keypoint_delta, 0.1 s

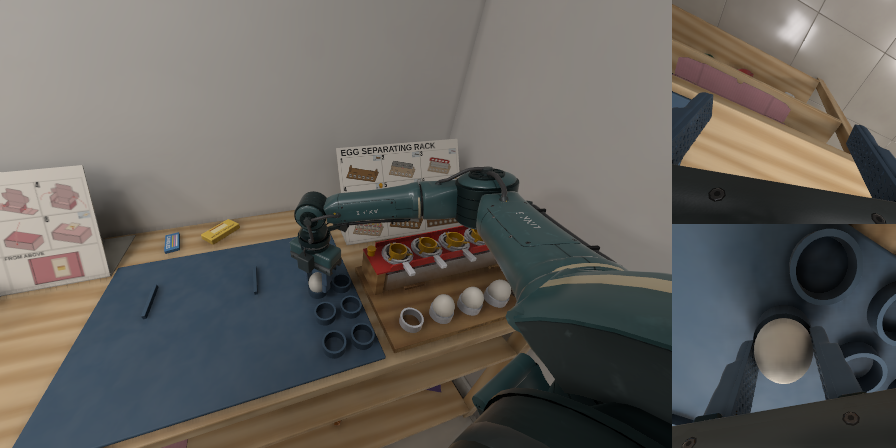R -46 470 412, 0 100 0, 84 0 -55, 42. L -553 305 -84, 0 100 0, -86 0 -51, 110. Base. Head -31 35. Camera 512, 0 58 81, 100 0 0

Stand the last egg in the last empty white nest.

R500484500504500498496500502 B500500500
